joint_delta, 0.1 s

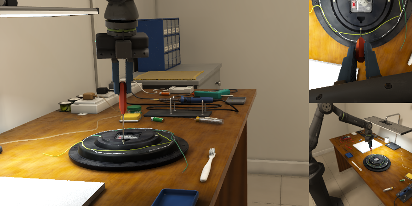R joints -38 41 76 -8 57 -119, 525 359 178, 16 -2 -99, -32 -95 -3, 15. Camera -368 753 326, 87 -46 -19, -48 -88 -5

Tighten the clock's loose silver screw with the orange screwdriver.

R500501501501497511491
